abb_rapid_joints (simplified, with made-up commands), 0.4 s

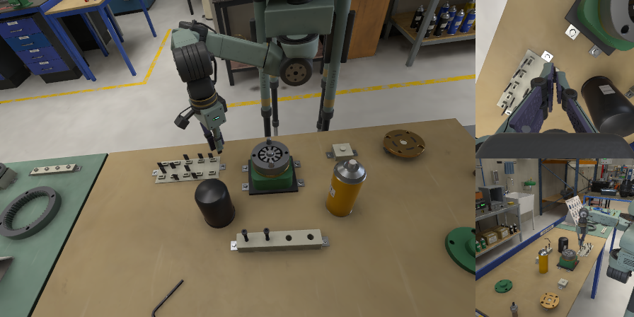R joints 87 109 -69 111 -65 102 72, 594 -190 123, 0 -1 -100, 68 74 0, 3. Torso joints 555. Base. Camera 1030 45 600, -61 -26 -75, -22 96 -15
MoveAbsJ [87.3,108.6,-68.8,111.1,-65.0,101.8,72.5], v10, fine, tool0;
g_MoveTo 3.1;
Set_torso [554.6];
Set_base [0.0,0.0,0.0];

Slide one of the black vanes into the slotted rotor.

MoveAbsJ [82.0,108.7,-62.8,113.0,-61.5,105.8,51.9], v150, fine, tool0;
g_MoveTo 0.0;
Set_torso [553.4];
Set_base [0.0,-0.2,0.0];
